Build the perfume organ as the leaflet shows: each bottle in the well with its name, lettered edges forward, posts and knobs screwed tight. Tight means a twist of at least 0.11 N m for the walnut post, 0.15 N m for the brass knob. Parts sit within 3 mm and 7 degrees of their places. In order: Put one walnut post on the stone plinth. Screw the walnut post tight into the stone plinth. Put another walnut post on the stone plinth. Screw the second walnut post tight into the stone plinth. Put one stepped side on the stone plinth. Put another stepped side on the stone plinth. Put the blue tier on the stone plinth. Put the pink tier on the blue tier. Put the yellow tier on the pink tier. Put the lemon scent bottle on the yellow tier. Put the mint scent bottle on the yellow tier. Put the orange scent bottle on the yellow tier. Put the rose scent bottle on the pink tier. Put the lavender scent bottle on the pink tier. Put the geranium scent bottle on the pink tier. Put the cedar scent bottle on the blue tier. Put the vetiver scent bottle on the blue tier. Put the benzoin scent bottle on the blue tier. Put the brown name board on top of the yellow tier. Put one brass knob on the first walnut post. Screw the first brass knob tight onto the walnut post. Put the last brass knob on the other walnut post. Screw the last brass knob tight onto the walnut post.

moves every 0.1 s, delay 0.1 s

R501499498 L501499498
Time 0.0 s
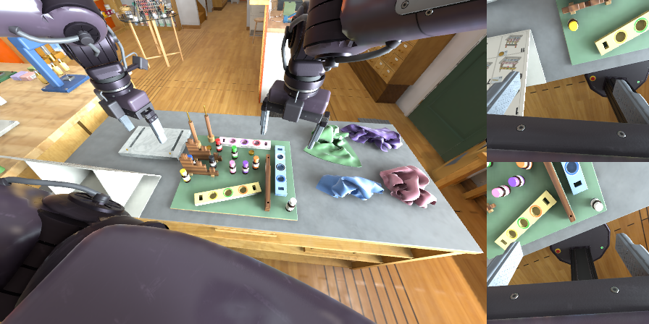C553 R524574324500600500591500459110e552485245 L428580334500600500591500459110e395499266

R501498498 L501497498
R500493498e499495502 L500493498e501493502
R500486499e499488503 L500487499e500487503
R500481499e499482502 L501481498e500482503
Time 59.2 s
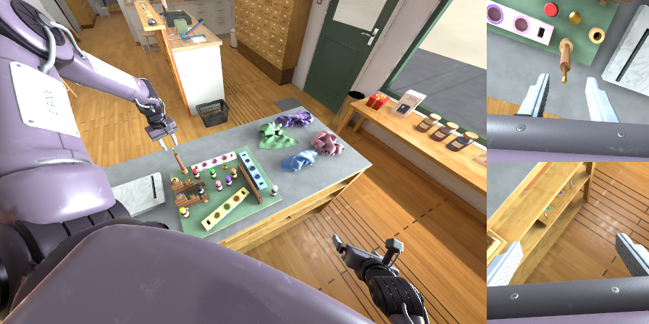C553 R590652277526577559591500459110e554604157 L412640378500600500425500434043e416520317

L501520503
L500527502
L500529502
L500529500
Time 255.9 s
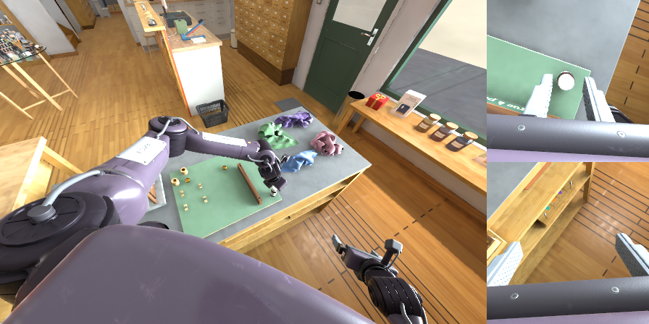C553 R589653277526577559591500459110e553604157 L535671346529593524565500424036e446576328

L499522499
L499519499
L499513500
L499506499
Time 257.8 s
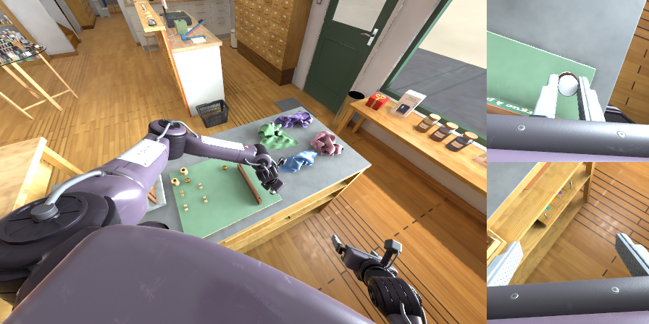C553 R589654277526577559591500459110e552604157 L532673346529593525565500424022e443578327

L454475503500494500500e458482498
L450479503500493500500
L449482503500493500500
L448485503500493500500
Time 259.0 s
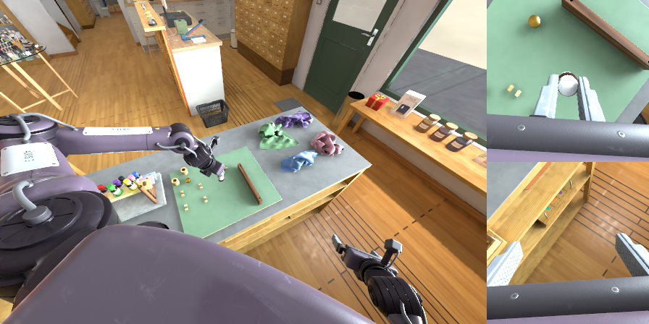C553 R590653277526577559591500459110e553604157 L467650351520592532585500448022e388558303

L448489503500493500500
L447490502500493500500
L448491502500492500500e484490463
L448490502500492500500e488492466
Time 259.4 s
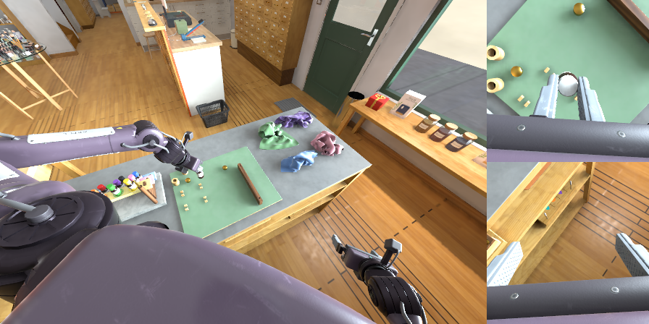C553 R590653277526577559591500459110e554605158 L444646352516593534591499458022e379551286

L448490502500492501500e491493468
L447492502500492501500e493495471
L448492501500492500500
L447492501500492500500
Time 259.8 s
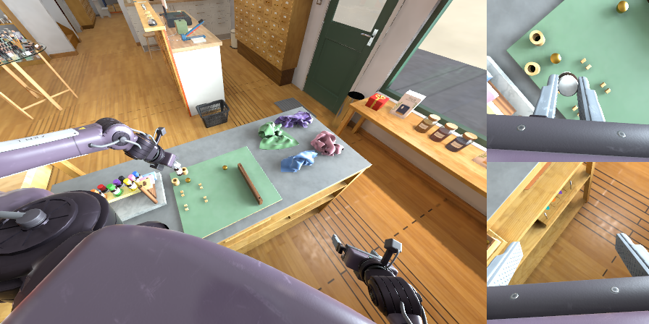C553 R590653277526577559591500459110e554605158 L420642353512593536595500470022e374548271

L447493501500491501500
L447494501501491501500
L447495500500491500500
L447495499500491500500
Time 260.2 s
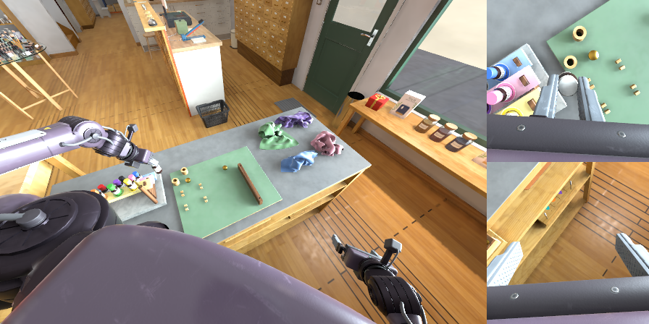C553 R590653277526577559591500459110e554605158 L397640354507593537598500482022e373546263

L446496499500491501500e500500493
L447497498501490501500e500502496
L447498498501489500500e500501499
L447502497500489500500e500501504
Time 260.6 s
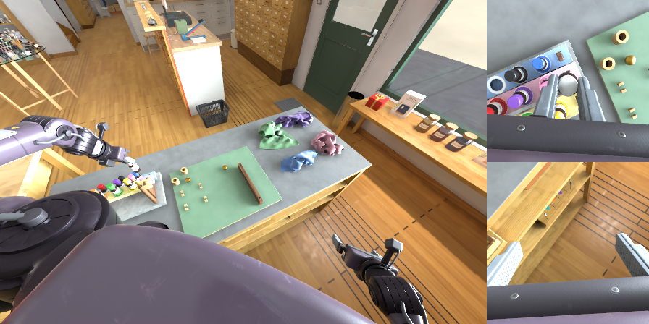C553 R590653277526577559591500459110e554605158 L373638354501593538600500497022e373545259

L448508496500489500500e500504508
L450514495500487501500
L453521492500486501500
L461529490500485500500
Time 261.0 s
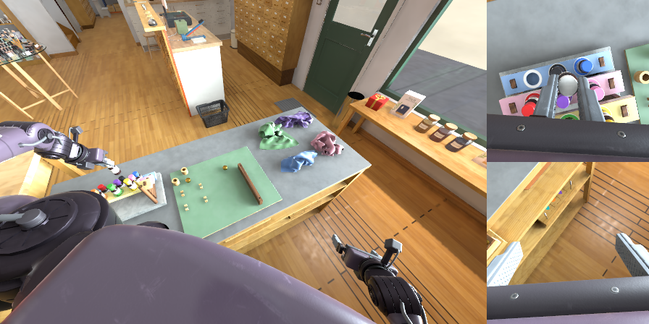C553 R590653277526577559591500459110e554605158 L349643353495593537599500515022e373546262

L469536490501485500500
L479536491501487501500
L488532491500490501500
L494524492500493501500
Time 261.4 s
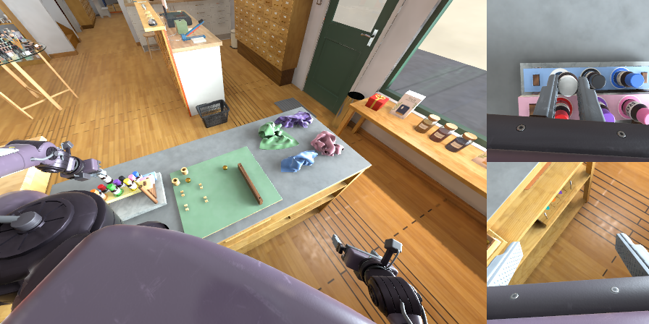C553 R590653277526577559591500459110e554605158 L334658349487593535593499536022e374551269

L498516495500495500500
L500507497
hold
hold
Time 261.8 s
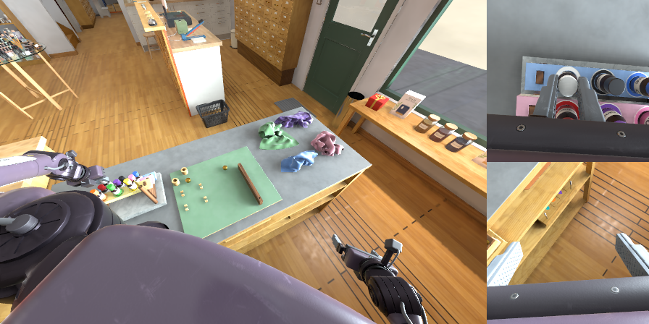C553 R590653277526577559591500459110e554605158 L332666347484593534590500543022e375553274

L501499498
hold
L501501499
L502503499
L502504500
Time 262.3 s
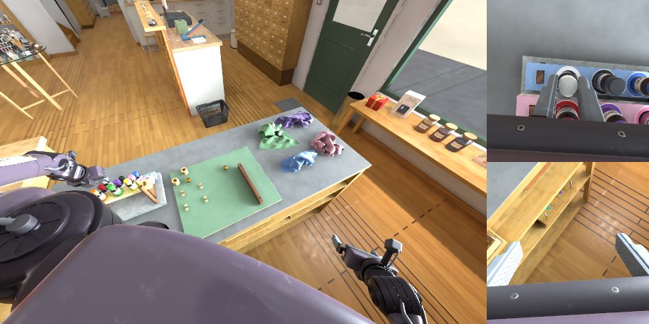C553 R590653277526577559591500459110e554605158 L332666347484593534590500543022e375553274

L502504500501500500500
L502504500
L501504499
L500503499
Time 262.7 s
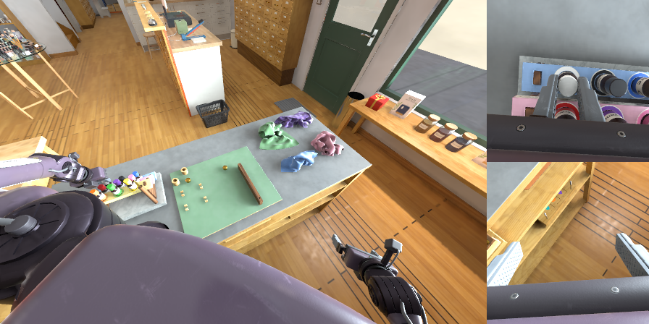C553 R590653277526577559591500459110e554605158 L333669347484593535590499543022e376553276

L500504498e502499509
L501504499e503498511
L501504499e503500510
L501504499e503501508
